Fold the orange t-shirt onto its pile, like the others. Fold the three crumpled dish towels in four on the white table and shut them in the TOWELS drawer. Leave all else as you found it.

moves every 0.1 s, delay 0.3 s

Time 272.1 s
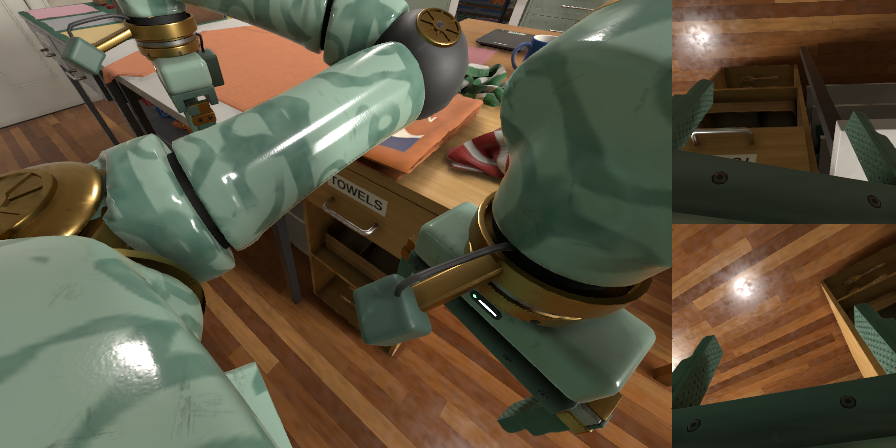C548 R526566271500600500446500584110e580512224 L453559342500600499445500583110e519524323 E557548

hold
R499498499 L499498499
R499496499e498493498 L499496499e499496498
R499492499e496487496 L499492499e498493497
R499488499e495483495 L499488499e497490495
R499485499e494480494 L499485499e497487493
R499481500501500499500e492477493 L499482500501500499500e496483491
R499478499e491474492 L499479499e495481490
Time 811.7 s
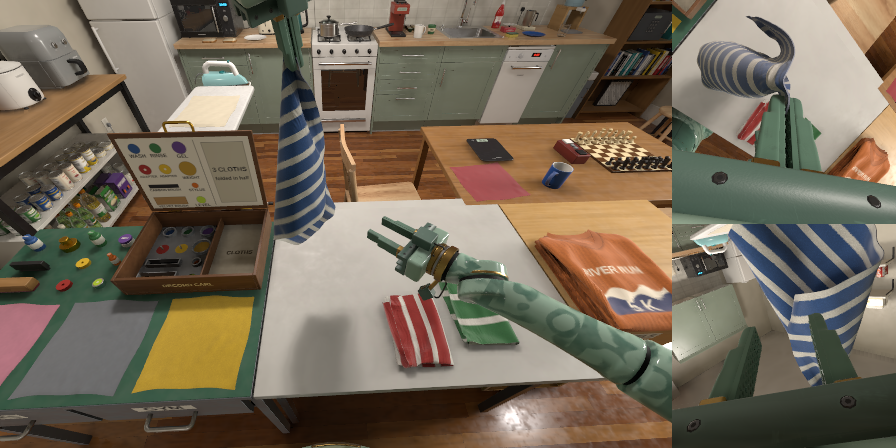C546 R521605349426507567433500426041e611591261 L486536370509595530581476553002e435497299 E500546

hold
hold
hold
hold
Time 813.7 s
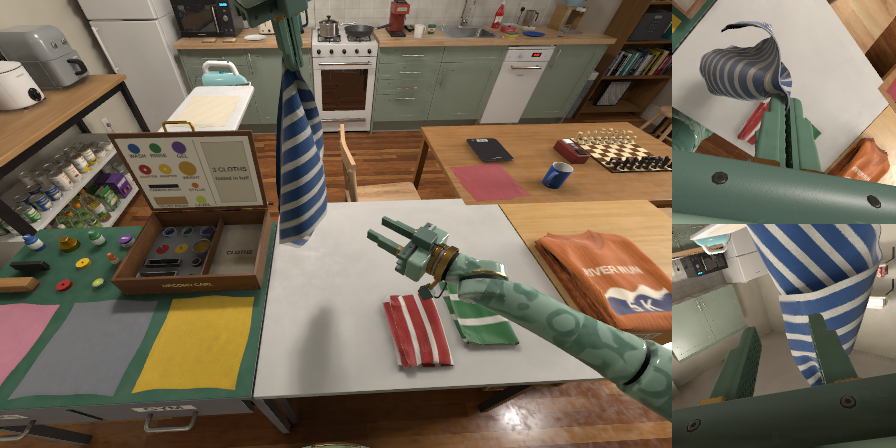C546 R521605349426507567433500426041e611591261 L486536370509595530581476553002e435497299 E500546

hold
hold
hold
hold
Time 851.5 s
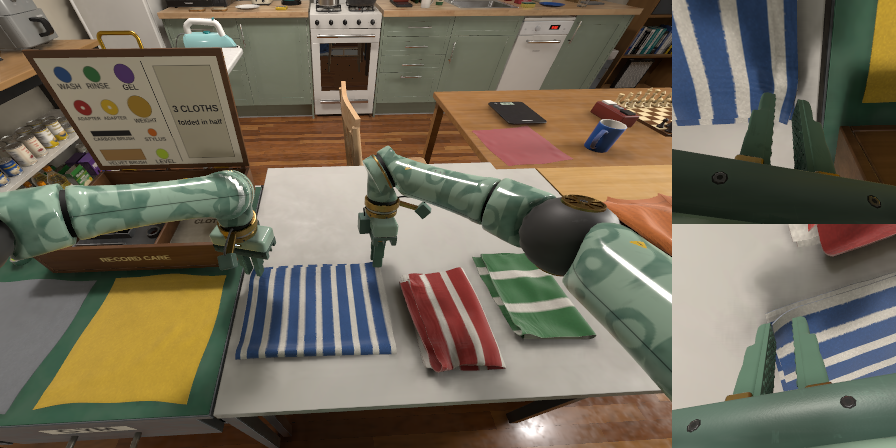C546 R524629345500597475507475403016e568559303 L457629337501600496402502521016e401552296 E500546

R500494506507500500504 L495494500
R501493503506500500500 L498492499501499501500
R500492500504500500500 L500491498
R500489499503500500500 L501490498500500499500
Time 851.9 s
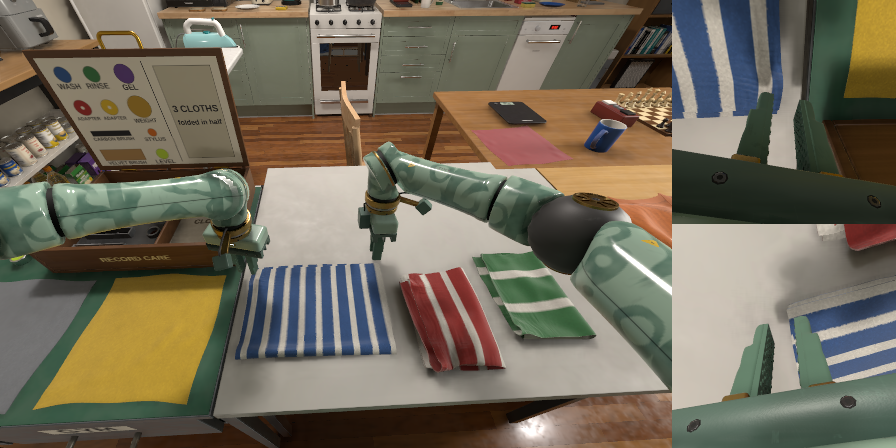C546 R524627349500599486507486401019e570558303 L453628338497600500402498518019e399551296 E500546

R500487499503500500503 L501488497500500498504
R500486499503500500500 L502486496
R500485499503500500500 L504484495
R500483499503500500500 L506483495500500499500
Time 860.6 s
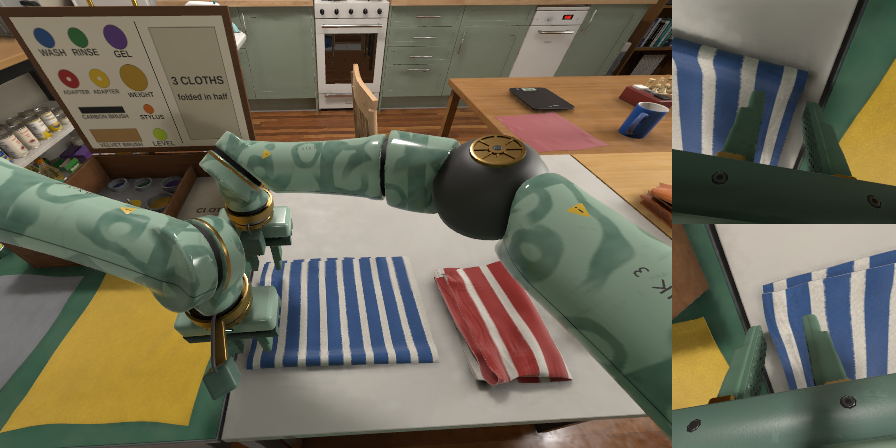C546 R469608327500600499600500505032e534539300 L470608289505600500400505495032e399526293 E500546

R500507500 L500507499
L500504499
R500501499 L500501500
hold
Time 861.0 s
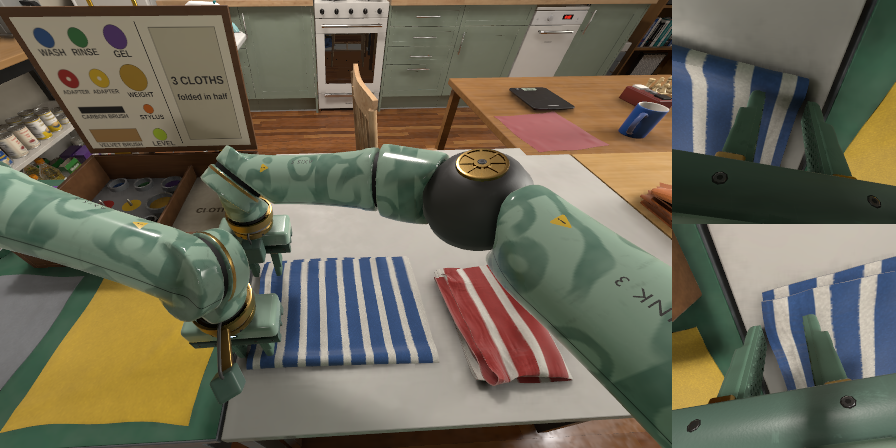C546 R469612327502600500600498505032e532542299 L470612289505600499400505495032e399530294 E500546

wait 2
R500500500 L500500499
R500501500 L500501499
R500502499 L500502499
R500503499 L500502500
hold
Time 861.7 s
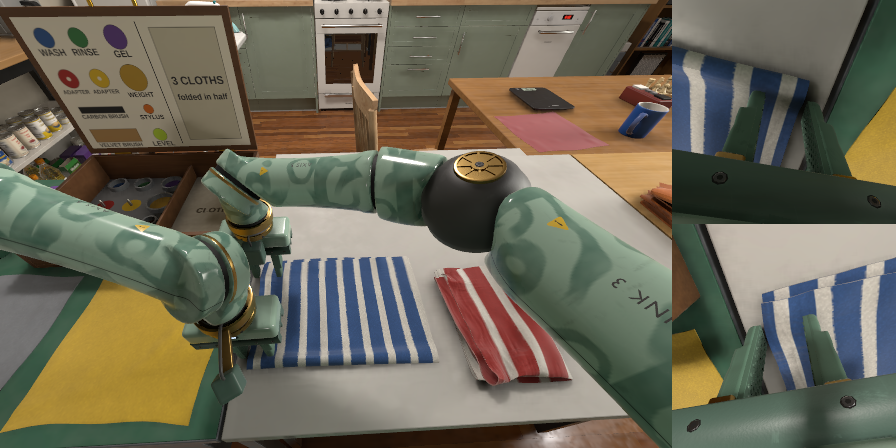C546 R468613327502600500600498505032e532542299 L470613289505600500400505495032e399531294 E500546

R500502500 L500501500
R500502500 L500502499
R500503500 L500502499
hold
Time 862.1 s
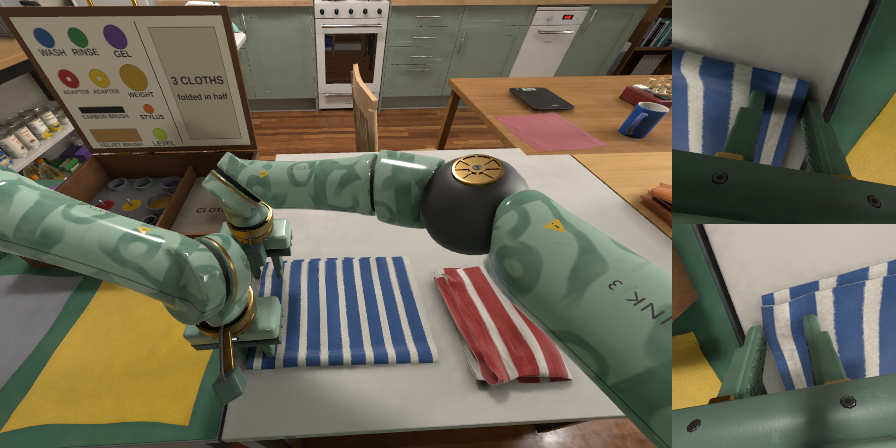C546 R468614327502600500600498505032e532543299 L470614289505600500400505495032e399531294 E500546

R500502500500500500497 L500502500
R501502500499500500496 L501502500
R501502500499500500497 L501501500500500500495
R501502500 L502501500
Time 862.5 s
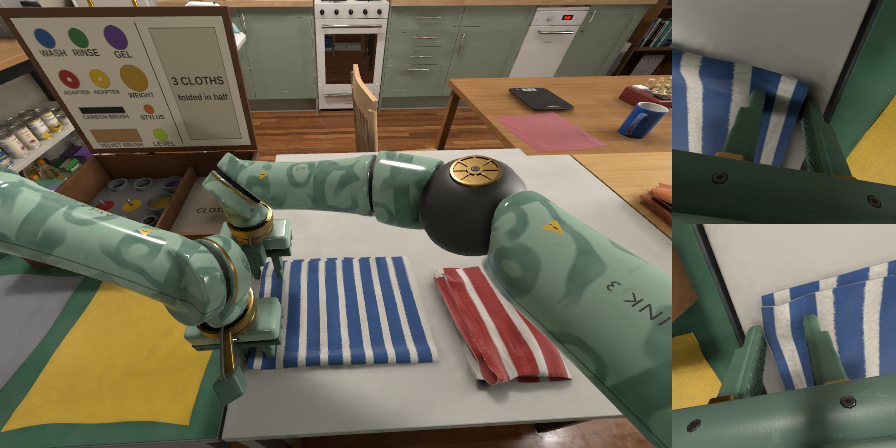C546 R468615327502600500600498505032e531543299 L470614289505600500400505495032e399532294 E500546

R502502500500500500496 L502501500500500500496
hold
R502502500500500501497 L501501500500500500497
L502502500
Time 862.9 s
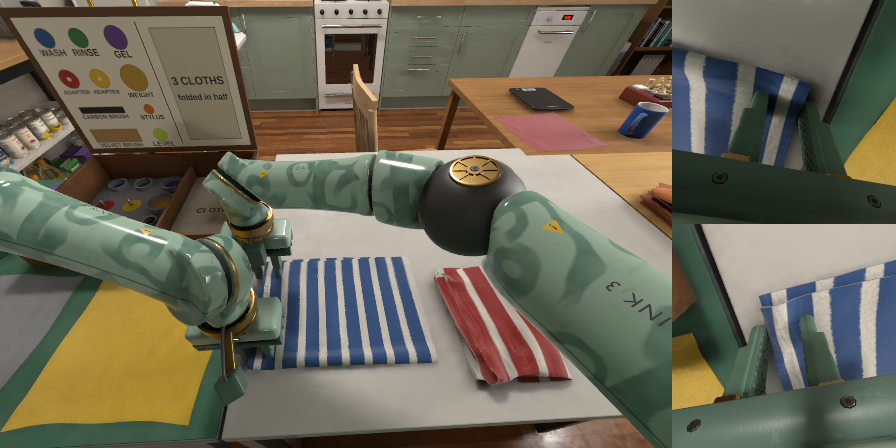C546 R469615327502600500600498505027e531543299 L470614289505600500400505495027e400532294 E500546

R502502500500500500495 L502501500500500500496
R502502499
R502502500500500500497 L501502500500500500496
R503502500
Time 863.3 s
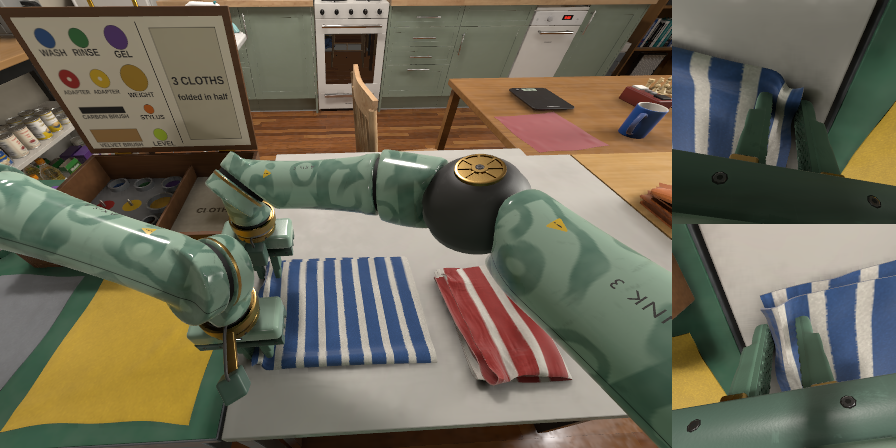C546 R469615327501600500600499505021e533543299 L471614289506600500400505495020e400532295 E500546

R503502500500500500493 L502501499500500500493
R504502500500500500493 L504501499500500500493
R505502500500500500495 L504502499500500501495
R505502500 L503502500
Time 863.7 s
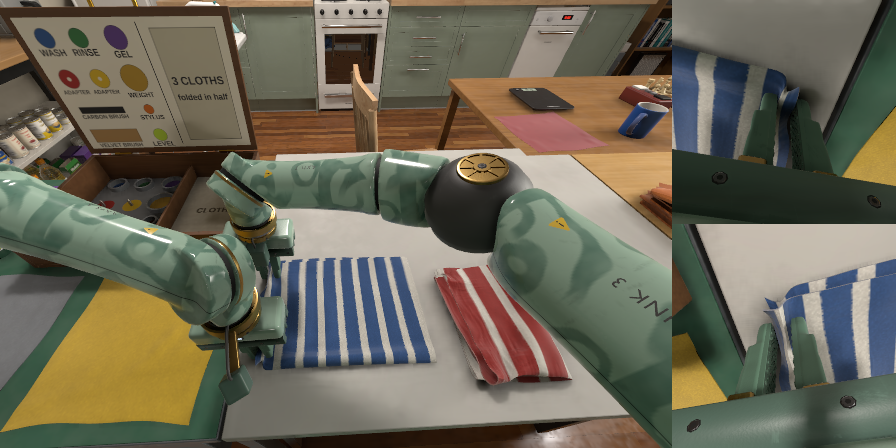C546 R470615327502600500600498505014e533543300 L471614289506600500400506495013e401532295 E500546

L502501500
hold
R501502501
hold
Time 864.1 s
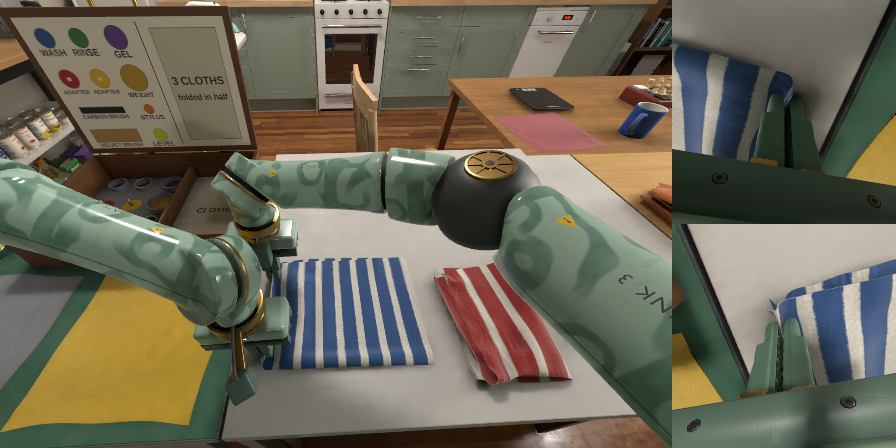C546 R471614327501600500600499505003e535543300 L473614289505600500400505494003e403532296 E500546

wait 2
R502498500 L502497499500501500500
R504493501500501499500 L503493499
R507487501 L506488499500501501500
R508483500500500499500 L508484499
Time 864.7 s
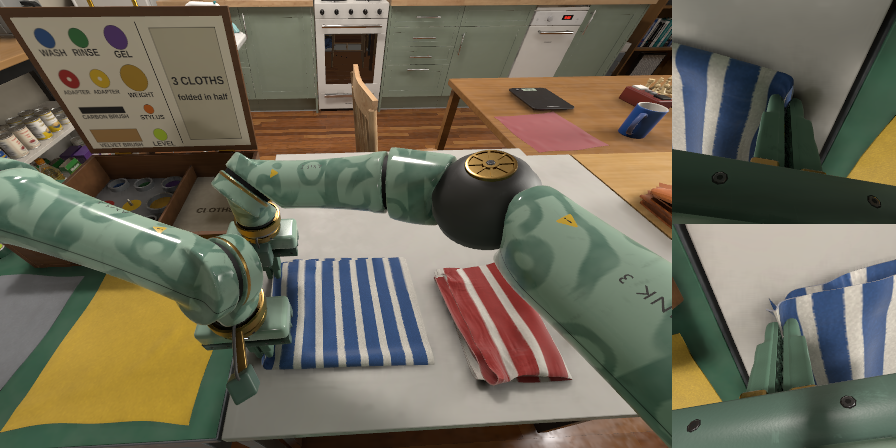C546 R471614327502600500600498505003e535543300 L473614289505600500400505494003e403532296 E500546

R510483500 L510483500500500501500
R510484500 L511484500500500502500
R512484500 L512485500
R513485500500500501500 L514485500500500501500
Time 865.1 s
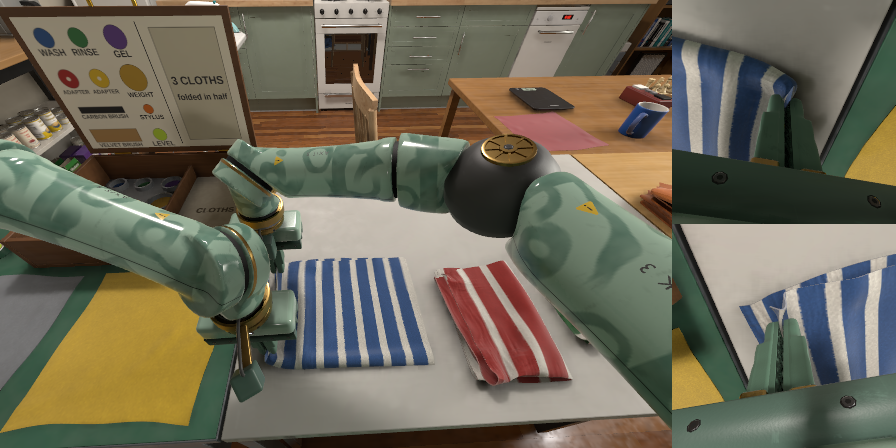C546 R474609327503600500600497505003e537539301 L475609289504600500400504495003e405528297 E500546

R514486501500500502500 L514486500500500501500
R515488501 L515488501
R513490501500500501500 L513490500
R509494500 L509493499499500501500
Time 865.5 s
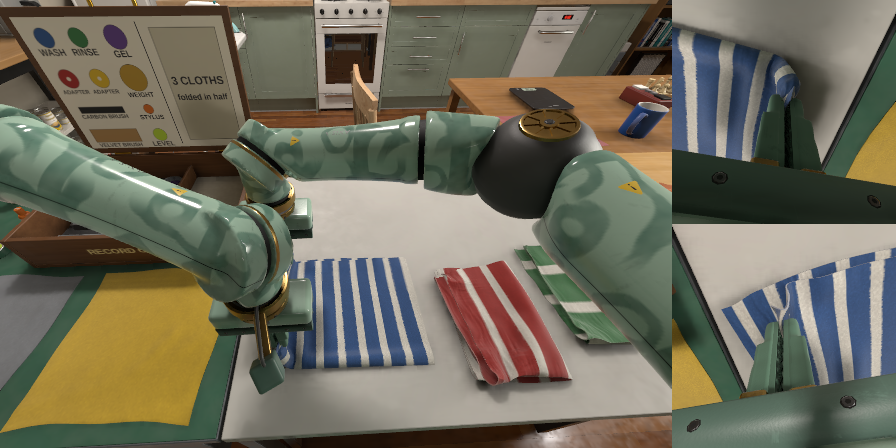C546 R479603327502600500600498505003e543535302 L481603289502600500400502495003e411522298 E500546

R504497500
L502499500
R500499500
hold
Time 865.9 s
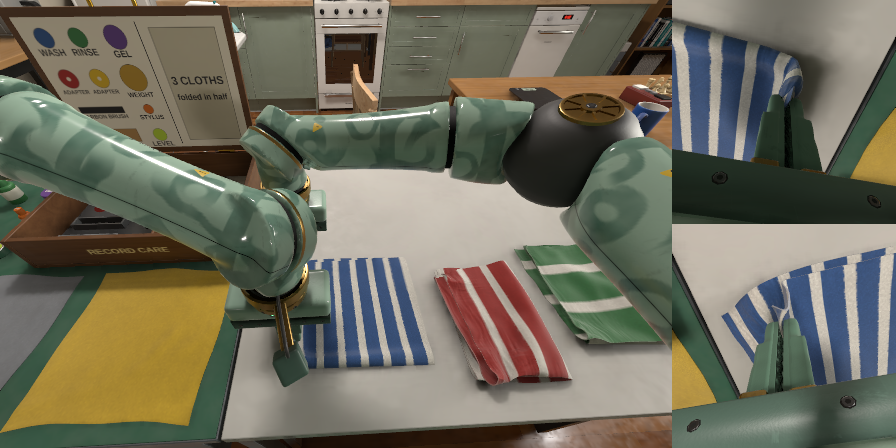C546 R484599328500600500600500505003e550532303 L485599289500600500400500495003e417518299 E500546

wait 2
R496501499 L496502499
R492503499 L492504499500500499500
R488506499 L488507498
R486508498 L486510498501500499500
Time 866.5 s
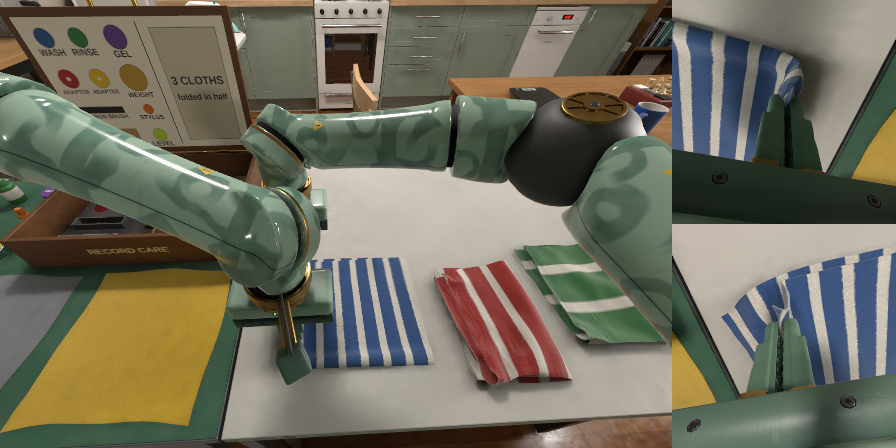C546 R484599328501600500600499505003e550532303 L486599290500600499400500495003e418518299 E500546

R486509499 L486512498501500499500
R487509499 L487512499500500498500
R488510499501500499500 L488512499
R489511499 L489513499500500499500
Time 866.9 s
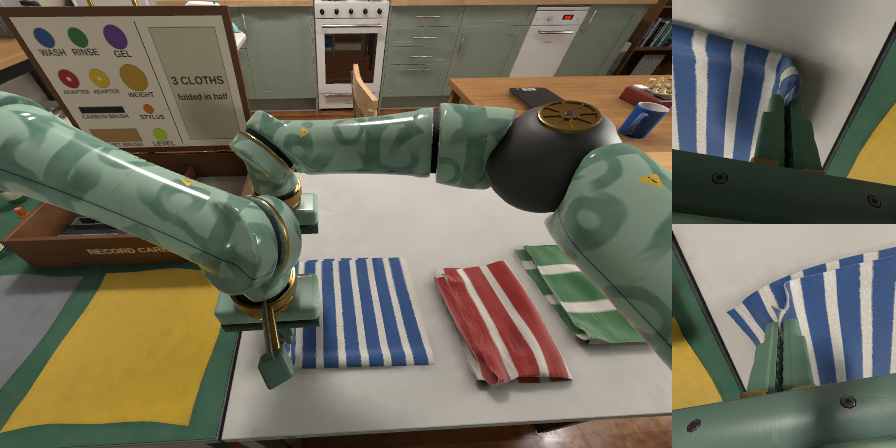C546 R480602328501600500600499505003e545534303 L481602289502600500400502495003e413520298 E500546

R490512499500500499500 L490514498
R492512500 L491514498500500499500
R494510500 L493512499
R496507500501500499500 L496508499500501499500
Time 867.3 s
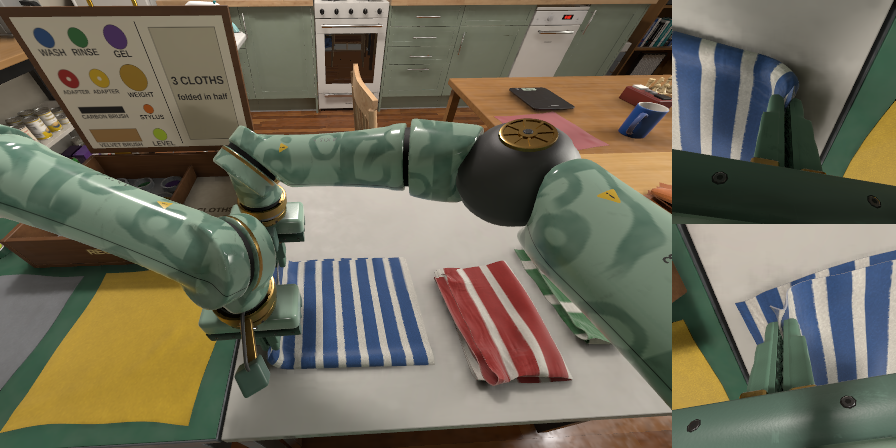C546 R474606327502600500600498505003e539537301 L476607289504600500400504495003e407525297 E500546

R498503500 L498504499
L499502499
hold
hold
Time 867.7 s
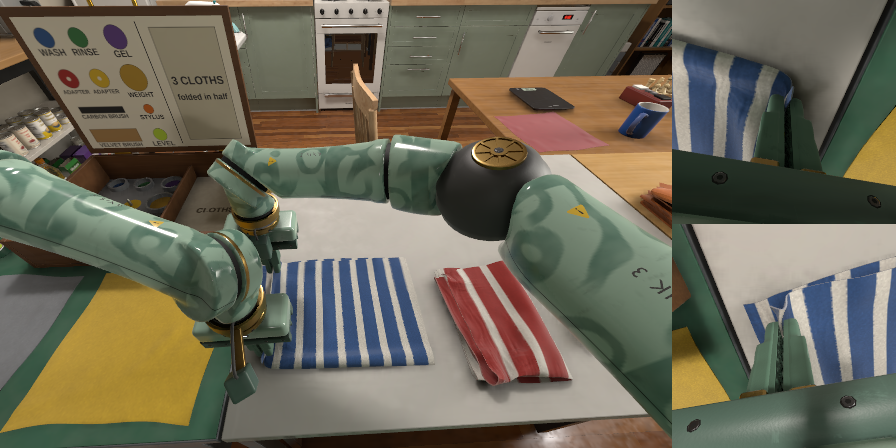C546 R472610327503600500600497505003e535540300 L473612289505600500400505495003e403530296 E500546

R500500500500500500518
hold
hold
hold
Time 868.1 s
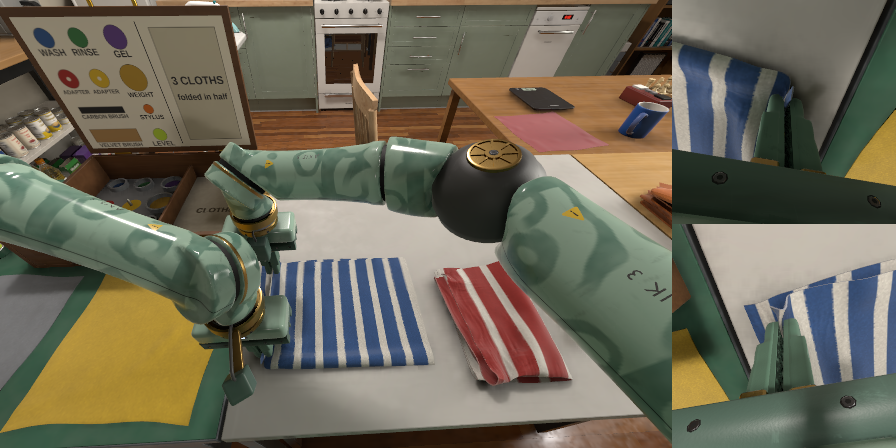C546 R471611327503600500600497505003e534540300 L473613289505600500400505496003e403530296 E500546

R500499499500500500510
hold
R499499499500500500510
R498500499500500499500
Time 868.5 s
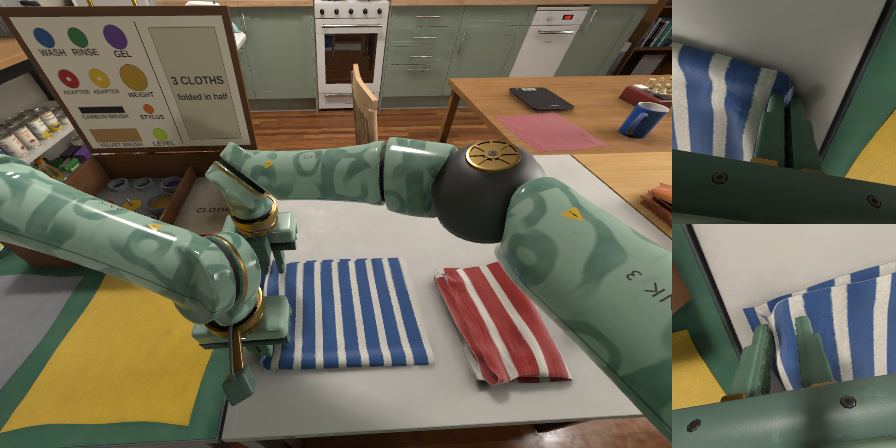C546 R471611328503600500600497505030e534540300 L473613289505600500400505496003e403530296 E500546

R497500499499500499512
hold
R499499500500500499500
hold
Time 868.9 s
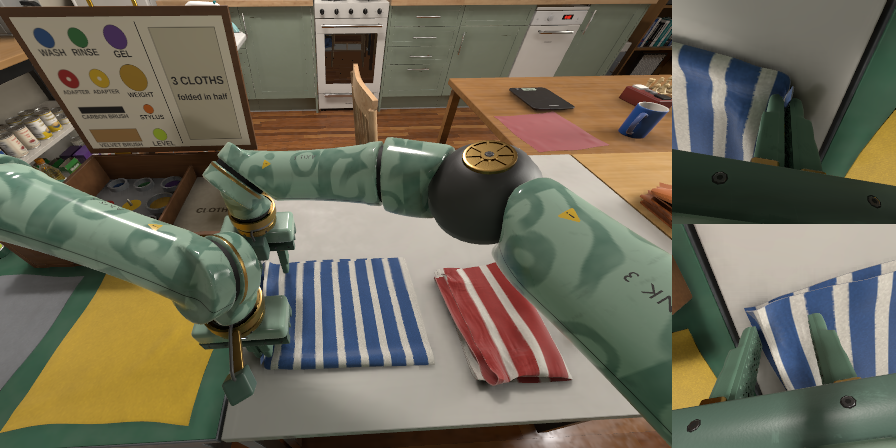C546 R471611327504600500600496505052e533540299 L473613289505600500400505496003e403530296 E500546

hold
R500500500
hold
hold
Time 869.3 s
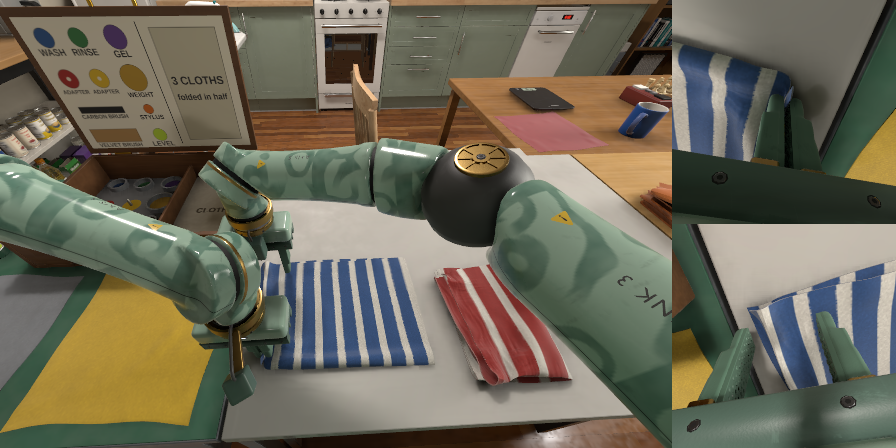C546 R470611328505600500600495505053e532540299 L473613289505600500400505496003e403530296 E500546

R499500499
R499502499500500500496
R498503500
R498504500
R498503500
R499502500
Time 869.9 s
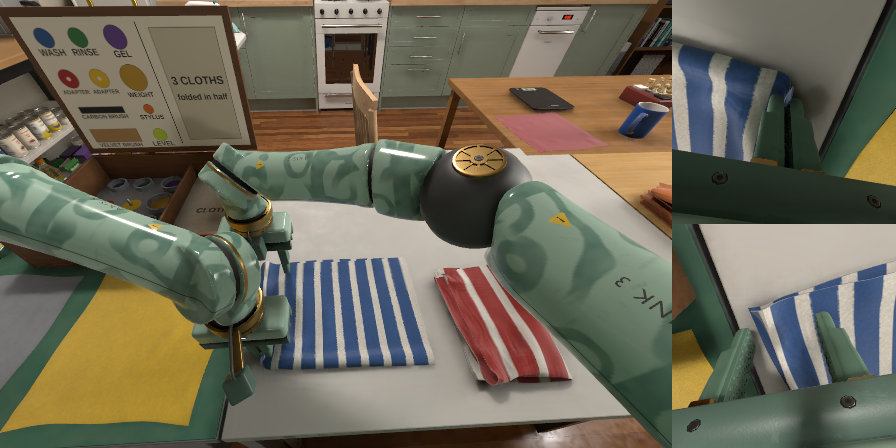C546 R470611328505600500600495505049e531541299 L473613289505600500400505496003e403530296 E500546

hold
hold
hold
R500500500
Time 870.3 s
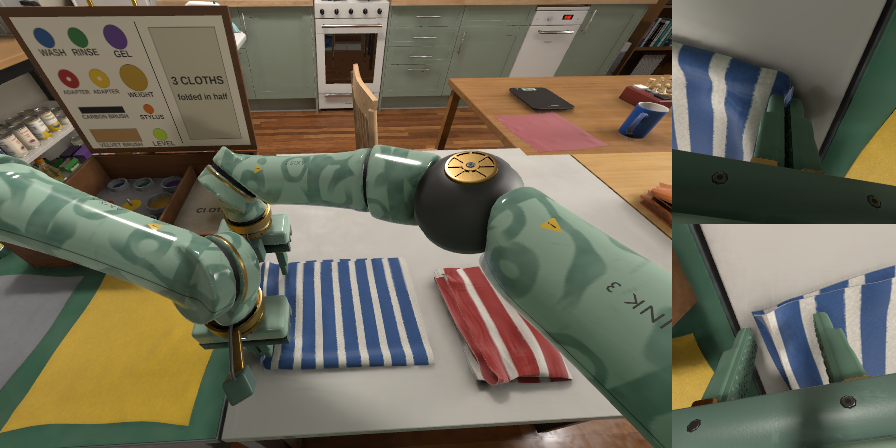C546 R469613328505600500600495505049e530542298 L473613289505600500400505496003e403530296 E500546

R500502500
R500503499
R500502499
R500502499
R500502500
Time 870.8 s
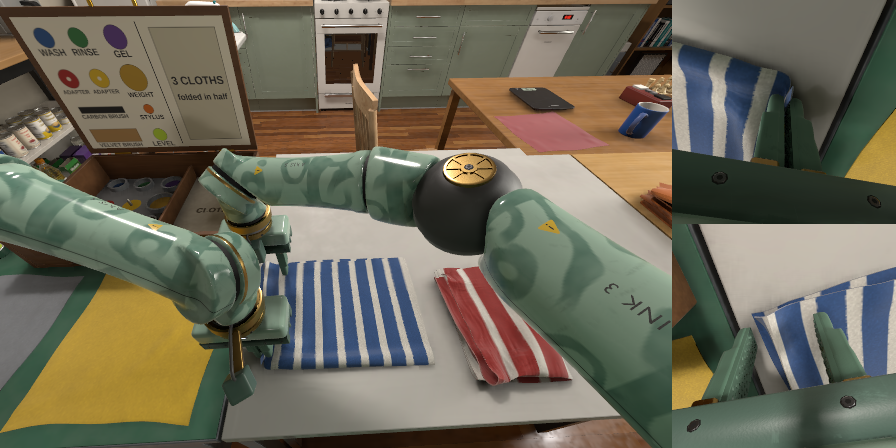C546 R469614328505600500600495505049e530542298 L473613289505600500400505496003e403530296 E500546

R500503500
R500503499
hold
hold
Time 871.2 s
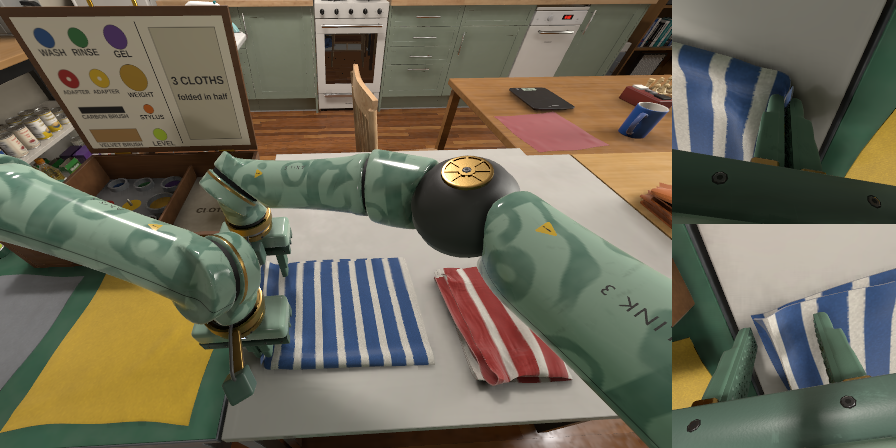C546 R469615328505600500600495505048e529543298 L473613289505600500400505496003e403530296 E500546

R500503499500500500495
hold
R501502500
R501502500499499500497
hold
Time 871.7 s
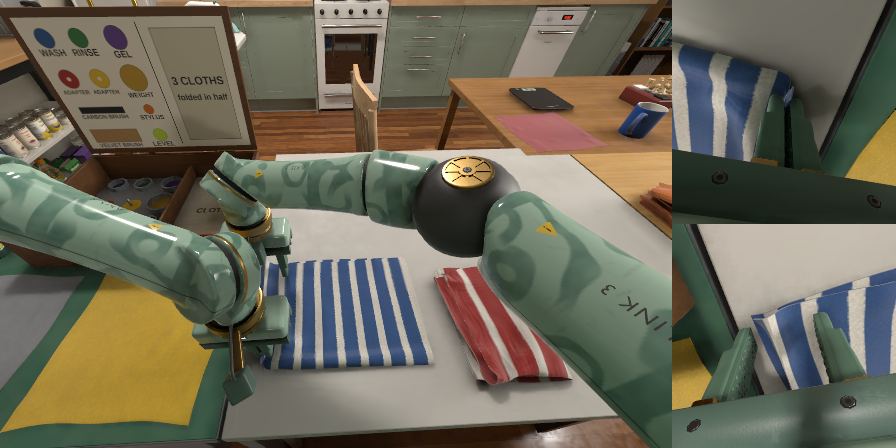C546 R469615328505600500600495505044e530543298 L473613289505600500400505496003e403530296 E500546

R500502499500500500500
R500503500500500500497
hold
R501502500
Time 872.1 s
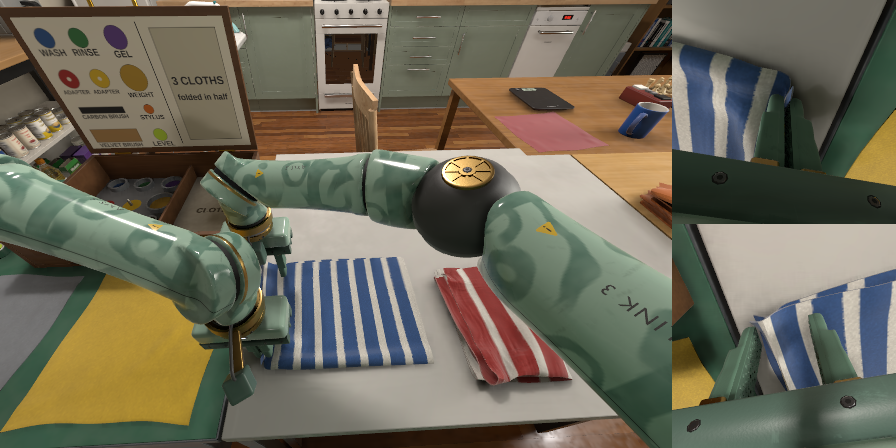C546 R469615328505600500600495506041e530543298 L473613289505600500400505496003e403530296 E500546

hold
R501502500500500501496
hold
hold
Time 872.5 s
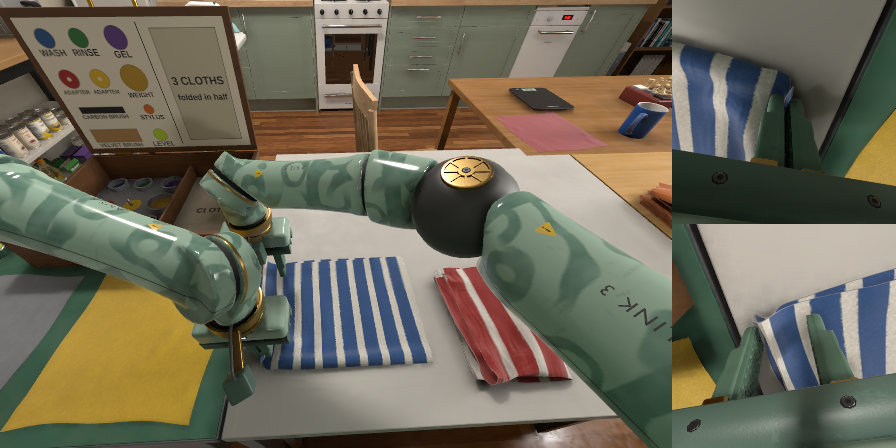C546 R469615328506600500600494506038e529543298 L473613289505600500400505496003e403530296 E500546

hold
R501503500500500500495
hold
hold
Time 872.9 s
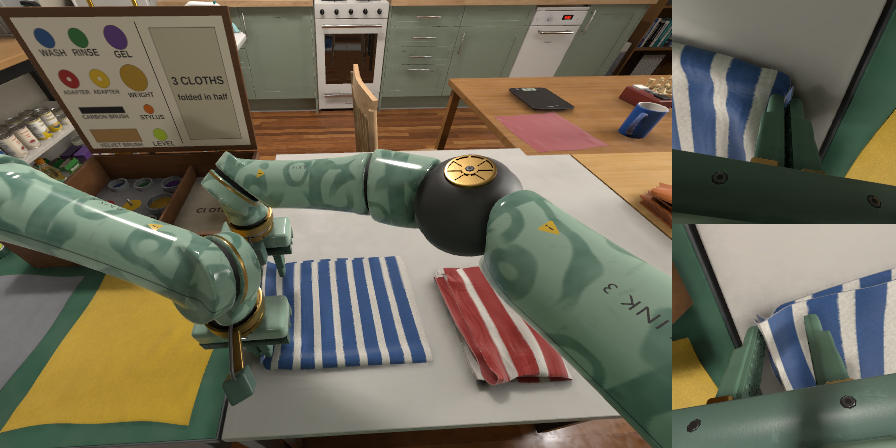C546 R469615328505600500600495506034e530543298 L473613289505600500400505496003e403530296 E500546

R500502499
R501502499500500500497
hold
hold
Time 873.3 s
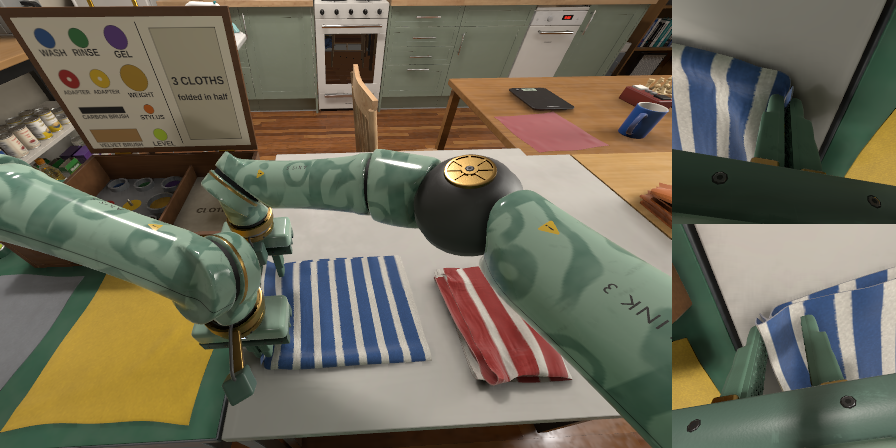C546 R470615328505600500600495506029e530543298 L473613289505600500400505496003e403530296 E500546

hold
R501503500499501501495
hold
R501502500
R501502500500500500500
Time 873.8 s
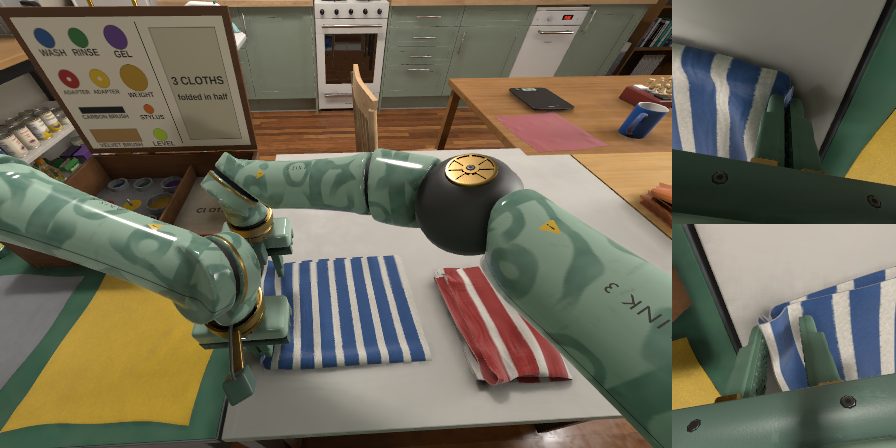C546 R470615328505600501600495506026e530542298 L473613289505600500400505496003e403530296 E500546

R501503500500500500496
hold
hold
R501502500
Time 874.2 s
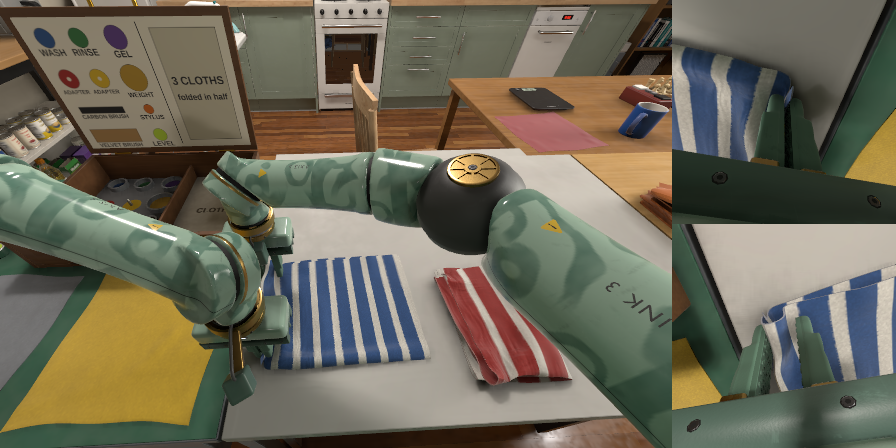C546 R470615328505600500600495505021e531542298 L473613289505600500400505496003e403530296 E500546

R501502500500500500496
hold
hold
R501503500
R501503500499500500493
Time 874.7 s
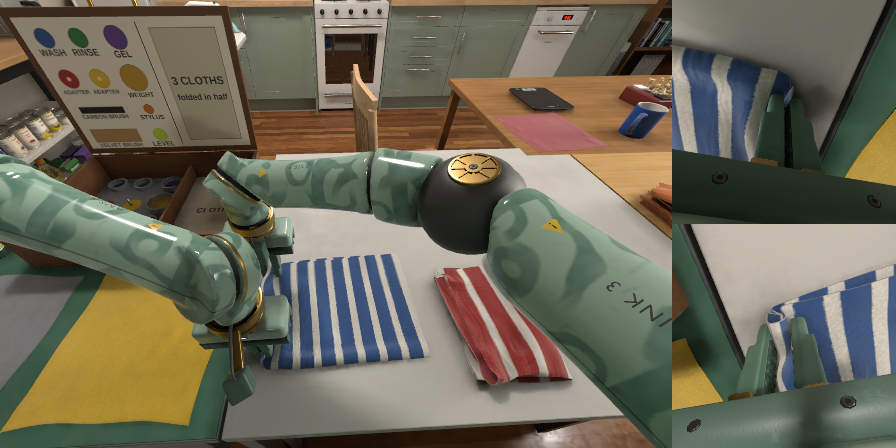C546 R470614328505600500600495505014e531542299 L473613289505600500400505496003e403530296 E500546

R502503500499500500493
R503503500
hold
R502502500
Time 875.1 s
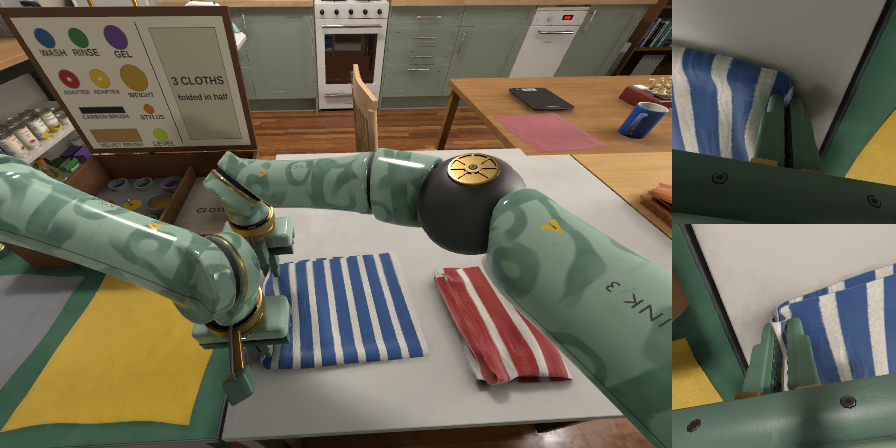C546 R470615328505600500600495505007e531542299 L473613289505600500400505496003e403530296 E500546

hold
hold
R501503499
hold
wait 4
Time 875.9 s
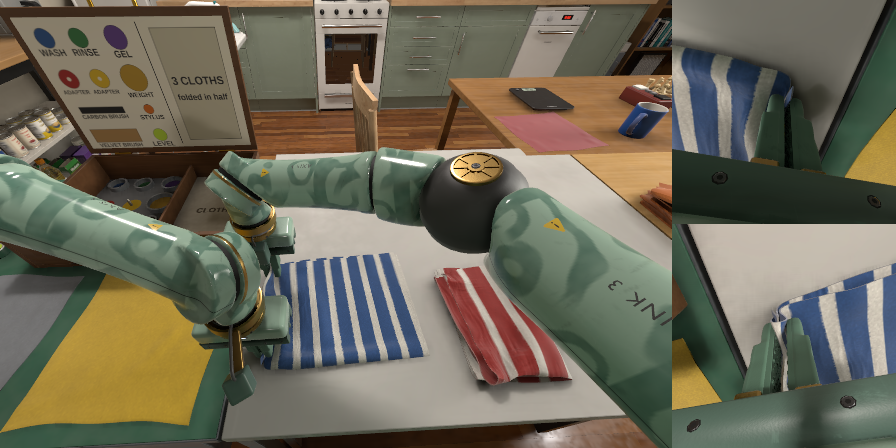C546 R471614328505600500600495505007e532542299 L473613289505600500400505496003e403530296 E500546

R503498500500500500500 L502495500500499501500
R505492500500499500500 L505491500
R507485500500498501500 L508486500500498502500
R509481500500498502500 L510483500500498502500
R511481500500499502500 L513482500500499502500
R512482501500499502500 L515483501
R513484501500499502500 L516483501500500502500
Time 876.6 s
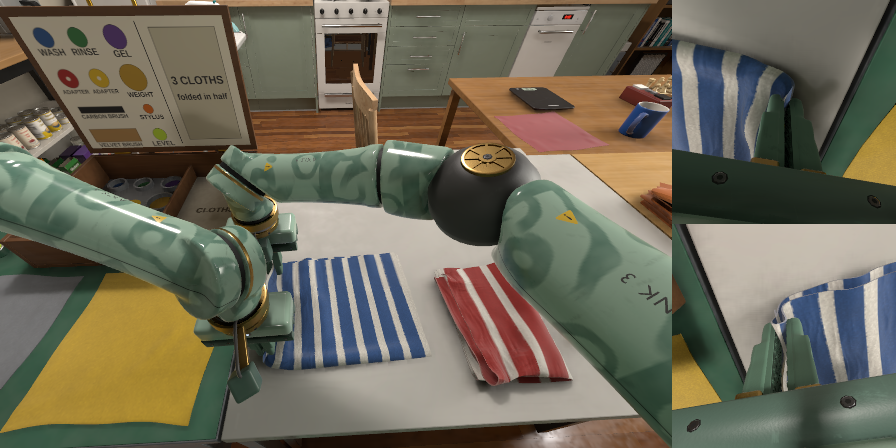C546 R472611328505600500600495507007e534540300 L475610289504600500400504494003e405527296 E500546

R514485501500500503500 L517482501
R516486501499500503500 L518484501500500502500
R517488501499500502500 L519486501e521490503
R517491501500500502500 L519490501500500502500e522494504
